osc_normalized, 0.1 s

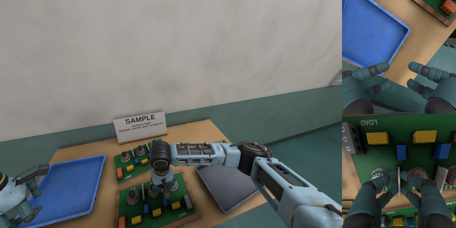R 367 -24 44, 0 0 -100, -8 100 0, 3, tips 19 -9 129, 19 9 130, -19 10 131, -19 -9 131. L 319 358 175, 0 0 -100, -82 -57 0, 30, tips 19 23 109, 19 -23 109, -19 -23 109, -19 23 109. Base. Camera 139 -15 590, 80 -15 -58, -19 -98 0

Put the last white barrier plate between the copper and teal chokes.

[0.000, 0.000, 0.000, 0.000, 0.000, 0.000, 0.92, 0.000, 0.000, 0.000, 0.000, 0.000, 0.000, 0.000, 0.000, 0.000, 0.000, 0.000, 0.000, 0.000, 0.000, 0.000, 0.000, 0.000, 0.000, 0.46, 0.000, 0.000, 0.000, 0.000, 0.000, 0.000, 0.000, 0.000, 0.000, 0.000, 0.000, 0.000, 0.000, 0.000, 0.000]
